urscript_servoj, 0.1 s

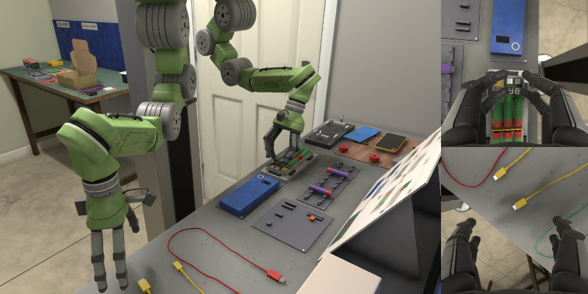R joints 71 -20 77 57 64 -150 47, 220 -570 82, 3 2 -100, 58 -82 0, 126, tips 18 -74 147, 18 74 147, -18 74 147, -18 -74 147. L joints -20 -53 96 57 70 -125 59, 336 -16 64, -16 -41 -90, -98 18 9, 23, tips 18 20 147, 18 -19 146, -18 -20 147, -18 20 147. Torso joints 721. Base. Camera 638 -876 537, -46 77 -44, 87 50 -3
servoj([1.2345, -0.3444, 1.3356, 0.9873, 1.1217, -2.6225, 0.8195]) # right
rq_move(0) # right
set_thumb([0.018, -0.074, 0.147]) # right
set_index([0.018, 0.074, 0.147]) # right
set_middle([-0.018, 0.074, 0.147]) # right
set_ring([-0.018, -0.074, 0.147]) # right
servoj([-0.3524, -0.9208, 1.6795, 1.0020, 1.2292, -2.1740, 1.0379]) # left
rq_move(209) # left
set_thumb([0.018, 0.020, 0.147]) # left
set_index([0.018, -0.019, 0.146]) # left
set_middle([-0.018, -0.020, 0.147]) # left
set_ring([-0.018, 0.020, 0.147]) # left
set_torso([0.721])
set_base([0.000, 0.000, 0.0000])

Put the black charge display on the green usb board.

servoj([1.2344, -0.3403, 1.3125, 0.9996, 1.1081, -2.6063, 0.8060]) # right
servoj([-0.3537, -0.9105, 1.6672, 0.9781, 1.2091, -2.1444, 1.0022]) # left
rq_move(210) # left
set_thumb([0.018, 0.019, 0.146]) # left
set_middle([-0.018, -0.014, 0.145]) # left
set_ring([-0.018, 0.013, 0.145]) # left
set_torso([0.726])
